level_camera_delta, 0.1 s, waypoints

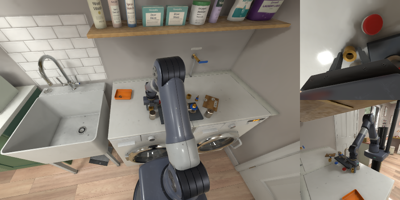R 9 704 540, 1 100 0, 99 0 12, 48. Camera 722, 0 75 67, 100 0 0

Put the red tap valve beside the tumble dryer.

R502477499500498500500
